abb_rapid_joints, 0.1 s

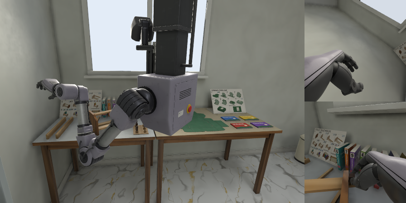R joints 43 12 68 11 -60 42, 751 -363 961, 39 39 -83, 80 -60 10, 0, tips 15 37 124, 21 57 125, 5 45 63, -12 43 56, -28 40 51. L joints 31 13 132 6 -74 0, 578 316 1223, 79 11 -61, -62 12 -78, 42, tips 15 -18 124, 23 -75 126, 5 -75 125, -13 -76 122, -34 -76 110. Torso joints 419. Base. Camera -391 680 1438, 56 -78 -28, -81 -59 2
T_ROB_R: MoveAbsJ [43.4,12.1,68.4,10.6,-59.5,42.0], vmax, fine, tool0;
T_ROB_R: g_MoveTo 0.0;
T_ROB_R: Set_thumb [14.7,37.0,123.8];
T_ROB_R: Set_index [21.4,57.3,124.8];
T_ROB_R: Set_middle [5.0,44.7,63.0];
T_ROB_R: Set_ring [-11.7,42.5,55.9];
T_ROB_R: Set_little [-27.7,39.8,50.9];
T_ROB_L: MoveAbsJ [31.1,12.9,131.9,5.9,-73.6,0.1], vmax, fine, tool0;
T_ROB_L: g_MoveTo 42.1;
T_ROB_L: Set_thumb [15.0,-18.1,124.4];
T_ROB_L: Set_index [23.0,-75.2,125.7];
T_ROB_L: Set_middle [5.0,-75.2,125.2];
T_ROB_L: Set_ring [-13.3,-75.6,121.7];
T_ROB_L: Set_little [-34.1,-76.1,109.8];
Set_torso [419.0];
Set_base [0.0,0.0,0.0];

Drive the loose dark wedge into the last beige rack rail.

T_ROB_R: MoveAbsJ [49.2,11.8,61.1,11.1,-64.8,41.2], vmax, fine, tool0;
T_ROB_R: Set_thumb [20.1,52.3,117.8];
T_ROB_R: Set_index [20.4,42.1,118.5];
T_ROB_R: Set_middle [5.0,44.7,62.9];
T_ROB_R: Set_ring [-11.7,43.0,56.0];
T_ROB_R: Set_little [-27.6,40.4,51.0];
T_ROB_L: MoveAbsJ [31.1,13.0,132.0,6.0,-73.7,0.2], vmax, fine, tool0;
T_ROB_L: g_MoveTo 42.0;
T_ROB_L: Set_thumb [15.0,-18.2,124.4];
T_ROB_L: Set_index [22.8,-74.6,125.9];
T_ROB_L: Set_middle [5.0,-75.0,125.3];
T_ROB_L: Set_ring [-13.4,-75.0,121.7];
T_ROB_L: Set_little [-34.0,-76.3,109.8];
